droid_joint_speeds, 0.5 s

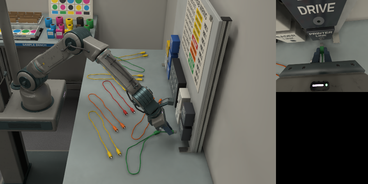R joints 24 42 -8 81 43 33 -61, 707 -290 55, 58 0 -82, 1 -100 0, 13. Torso joints 444. Base. Camera 494 -1257 968, 5 81 -59, 100 -3 4

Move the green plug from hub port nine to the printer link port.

[-0.02, 0.07, -0.03, -0.16, -0.05, 0.10, 0.09, 1.00, 0.000, 0.000, 0.000, 0.000]
